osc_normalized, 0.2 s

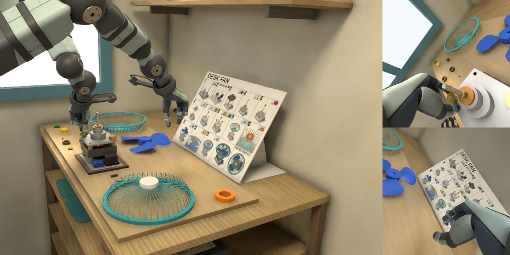R 621 -96 164, 0 0 -100, 96 29 0, 17, tips 12 19 104, 13 60 106, 5 37 62, -9 34 55. L 404 110 101, 0 -1 -100, -3 -100 1, 17, tips 13 -19 105, 13 -60 106, 5 -37 62, -8 -33 55. Base. Camera 124 -1003 469, 50 81 -30, 86 -51 4

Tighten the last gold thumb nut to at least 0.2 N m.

[-0.002, 0.000, 0.002, 0.000, 0.000, 0.000, 0.59, 0.000, 0.000, 0.000, 0.000, 0.000, 0.000, 0.000, 0.000, 0.000, 0.000, 0.000, 0.000, -0.008, 0.000, -0.009, 0.000, 0.000, 0.000, 0.59, 0.000, 0.000, 0.000, 0.000, 0.000, 0.000, 0.000, 0.000, 0.000, 0.000, 0.000, 0.000, 0.000, 0.000, 0.000]
